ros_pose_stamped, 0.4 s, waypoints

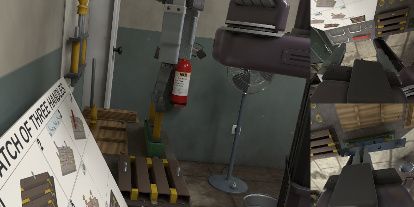R 307 -54 190, 17 7 -98, 37 -93 0, 12. L 164 409 336, 1 0 -100, 0 -100 0, 94. Camera 33 987 386, 25 -94 -23, -95 -29 13
right_pose: {position: {x: 0.3068, y: -0.0541, z: 0.1898}, orientation: {x: -0.977, y: -0.189, z: -0.093, w: 0.020}}
right_gripper: {position: 0.0116}
left_pose: {position: {x: 0.1639, y: 0.4089, z: 0.3364}, orientation: {x: -1.000, y: 0.000, z: -0.005, w: 0.002}}
left_gripper: {position: 0.0940}

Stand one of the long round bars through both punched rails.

right_pose: {position: {x: 0.3073, y: -0.0540, z: 0.1894}, orientation: {x: -0.977, y: -0.189, z: -0.095, w: 0.017}}
right_gripper: {position: 0.0256}
left_pose: {position: {x: 0.1643, y: 0.4090, z: 0.3365}, orientation: {x: -1.000, y: 0.000, z: -0.004, w: 0.002}}
